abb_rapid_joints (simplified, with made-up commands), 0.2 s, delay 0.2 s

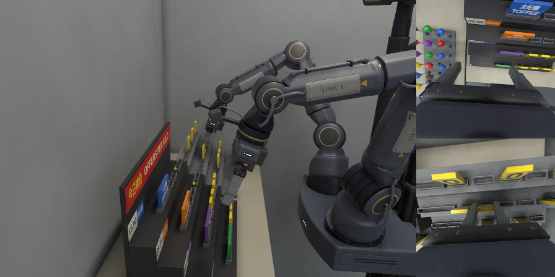R joints 17 23 12 97 -33 42 11, 534 -306 143, 34 0 -94, 0 -100 0, 35. L joints 19 -3 12 102 -18 59 -5, 424 332 274, 34 0 -94, 0 -100 0, 107. Torso joints 473. Base. Camera 421 1008 620, 7 -94 -33, -100 -8 2
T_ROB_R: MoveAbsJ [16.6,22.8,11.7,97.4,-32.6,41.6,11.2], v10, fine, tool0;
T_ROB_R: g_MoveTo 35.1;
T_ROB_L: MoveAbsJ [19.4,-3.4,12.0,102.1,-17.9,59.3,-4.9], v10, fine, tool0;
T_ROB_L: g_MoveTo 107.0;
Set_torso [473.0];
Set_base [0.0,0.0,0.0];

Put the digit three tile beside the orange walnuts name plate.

T_ROB_R: MoveAbsJ [15.0,16.7,13.7,94.7,-29.0,50.4,9.2], v300, fine, tool0;
T_ROB_R: g_MoveTo 27.1;
Set_base [-0.1,-0.2,0.0];
